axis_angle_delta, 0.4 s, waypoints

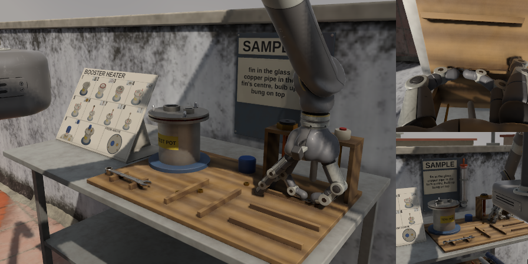R 673 -196 24, 0 0 -100, -11 99 0, 7, tips 0 -18 158, 30 110 169, 0 12 160, -30 110 169. Base. Camera -30 -565 385, 67 70 -26, 72 -69 0

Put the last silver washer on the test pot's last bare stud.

position: -0.1 1.0 4.2; rotation: 0.02 -0.09 -1.00 0.8; gripper: 0.0; thumb: 0.0 0.4 -0.2; index: 0.0 -0.5 0.3; middle: 0.0 -0.5 -0.2; ring: 0.0 -0.7 0.4
base: 0.0 0.0 0.0
